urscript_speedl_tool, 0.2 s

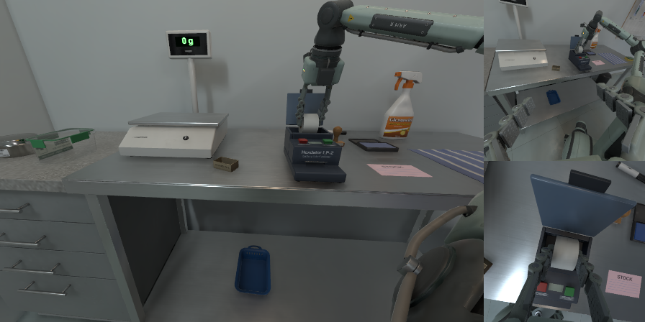R 200 95 562, 3 93 36, 100 0 -7, 41. L -237 -22 103, 51 41 76, 85 -35 -39, 116. Camera 1123, 0 38 93, 100 0 0

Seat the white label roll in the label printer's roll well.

speedl(in_tool([-0.029, 0.004, 0.082, 0.00, 0.00, 0.00]), a=5) # right
rq_move(185) # right
speedl(in_tool([0.000, 0.000, 0.000, 0.00, 0.00, 0.00]), a=5) # left
rq_move(0) # left
